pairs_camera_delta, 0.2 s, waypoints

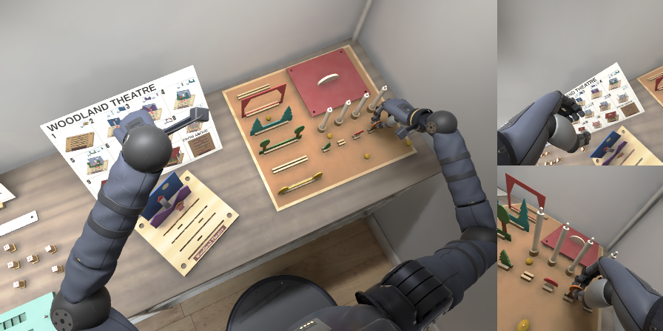R 405 -135 1120, -20 31 93, -37 -90 22, 0, tips 15 39 125, 24 54 126, 7 53 126, -10 41 66, -21 39 59. L -199 -49 758, 0 34 94, 56 78 -28, 30, tips 15 -24 124, 21 -69 126, 4 -69 125, -12 -70 122, -27 -72 109. Base. Camera 1083, 0 -33 -94

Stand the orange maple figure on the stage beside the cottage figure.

R: position x=-1 y=-2 z=-6 thumb thumb_x=+2 thumb_y=+16 thumb_z=-6 index index_x=-2 index_y=-5 index_z=-2 middle middle_x=-1 middle_y=-8 middle_z=-4 ring ring_x=+0 ring_y=+0 ring_z=-3 little little_x=+1 little_y=+0 little_z=-3 | L: position x=+0 y=+0 z=+0 grip=-1 thumb thumb_x=+0 thumb_y=+0 thumb_z=+0 index index_x=+0 index_y=+0 index_z=+0 middle middle_x=+0 middle_y=+0 middle_z=+0 ring ring_x=+0 ring_y=+0 ring_z=+0 little little_x=+0 little_y=+0 little_z=+0 | base forward=+0 left=+0 turn_left=+0.0
